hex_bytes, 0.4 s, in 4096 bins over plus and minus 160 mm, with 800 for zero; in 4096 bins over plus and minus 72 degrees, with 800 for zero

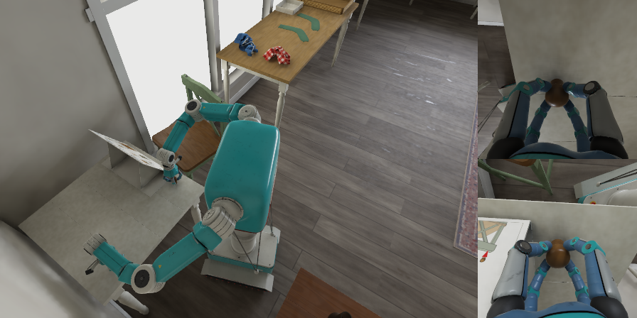R -360 1264 850, 1 100 1, 25 1 -97, 28, tips 0 -20 122, 21 0 122, 0 22 122, -21 0 122. L -563 1259 392, 0 100 1, -97 0 -25, 27, tips 0 20 122, 21 0 122, 0 -21 122, -20 0 122. Base. Camera 1302, 1 78 62, 100 -1 0

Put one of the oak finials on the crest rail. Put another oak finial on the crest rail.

8E48625D6800800800E438008008008008008008008008008008008007B079F45083777B7BCE65800800800800800800800800800800800800800800800
